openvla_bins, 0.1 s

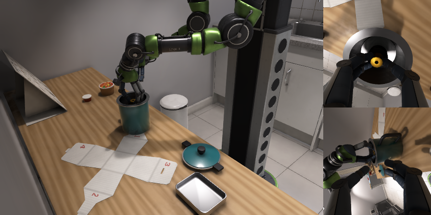R -111 -148 1136, -3 78 -63, 8 63 77, 34, tips 0 -26 145, 12 25 147, -12 25 146. L -117 -29 1017, 15 87 47, -85 -13 51, 19, tips 0 19 145, 12 -16 145, -12 -17 145. Base. Camera 1440, -7 -86 -51

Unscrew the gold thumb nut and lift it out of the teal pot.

128 128 128 128 128 128 69 128 128 128 128 128 128 128 128 128 128 127 127 128 128 128 8 128 132 130 128 126 129 128 125 129 128 128 128
